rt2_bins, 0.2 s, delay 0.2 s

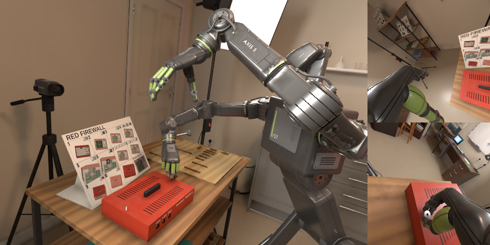R 497 -155 92, 0 0 -100, -4 100 0, 11, tips 14 32 124, 24 59 125, 6 58 125, -9 40 64, -21 39 57. L 578 120 478, 0 0 -100, -100 0 0, 96, tips 15 12 123, 21 -106 124, 4 -106 125, -13 -107 122, -28 -104 102. Base. Camera 708 723 568, -25 -93 -25, -97 23 11

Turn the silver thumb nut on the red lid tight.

0 128 128 128 128 128 73 255 129 129 127 128 127 128 128 127 127 128 128 127 128 128 128 128 128 128 128 128 128 0 128 128 128 128 128 128 128 128 128 128 128 128 128 128 128 128 128 128
